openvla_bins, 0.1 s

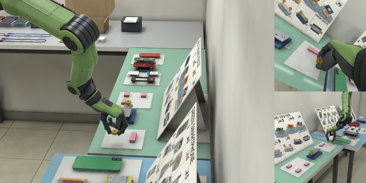R -81 141 1646, 6 91 42, 99 0 -14, 19, tips 15 29 124, 24 63 126, 7 63 125, -10 41 59. Base. Camera 869, -2 -91 -42

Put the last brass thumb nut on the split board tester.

128 124 126 128 128 128 12 128 128 128 128 128 128 128 128 128 128 128 128 128 128 128
